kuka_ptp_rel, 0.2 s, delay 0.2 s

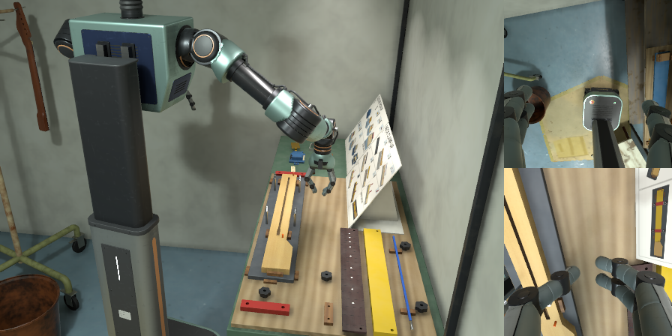R joints -21 58 93 57 -71 87, 332 -521 145, 0 0 -100, 10 -99 0, 18, tips 0 -18 145, 12 17 146, -12 17 146. L joints 38 -7 76 -6 -114 92, 592 182 305, 0 0 -100, 0 -100 0, 126, tips 0 75 145, 12 -74 147, -12 -74 147. Torso joints 918. Base. Camera -1161 -828 936, 85 32 -42, 35 -94 0

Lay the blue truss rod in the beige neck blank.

R: PTP_REL {A1 -0.13, A2 0.02, A3 0.45, A4 -0.23, A5 -0.12, A6 0.44}
R: GRIP(17.6)
L: PTP_REL {A1 -0.08, A2 0.32, A3 0.08, A4 0.38, A5 0.01, A6 -0.05}
SET_base({forward -25.0, left -26.7, turn_left -0.75})
